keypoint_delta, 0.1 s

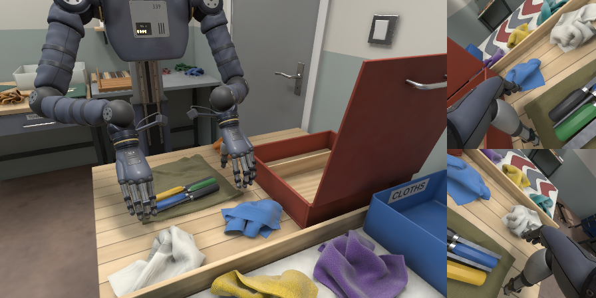R -195 436 559, -2 100 2, 49 2 -87, 96, tips 15 -11 123, 21 103 125, 4 104 126, -13 105 121, -28 103 103. L 29 435 679, -1 100 1, -44 -2 90, 96, tips 15 10 124, 21 -100 126, 4 -104 126, -13 -105 122, -28 -100 104. Base. Camera 1304, 0 46 89, 100 -1 0

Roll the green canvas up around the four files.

R503503496504501496497500503t500500500i500502500m500500500r500499500l500500500 L502503496499501498502500499t500500500i500495498m500500500r500500500l500498499 B500500500
